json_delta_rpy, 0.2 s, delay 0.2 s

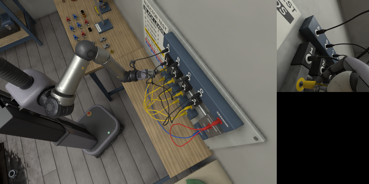R 522 -366 1066, 73 -67 -16, -20 -43 88, 0, tips 10 31 103, 14 45 104, 5 37 59, -8 34 52. Base. Camera 175 -617 1819, 24 31 -92, 66 -75 -8

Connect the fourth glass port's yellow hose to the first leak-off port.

{"arm": {"position": {"x": -9.5, "y": 2.7, "z": 0.1}, "thumb": {"thumb_x": -0.1, "thumb_y": -3.8, "thumb_z": 2.1}, "index": {"index_x": -0.7, "index_y": 3.9, "index_z": 2.0}, "ring": {"ring_x": 0.0, "ring_y": 1.1, "ring_z": -1.7}}}
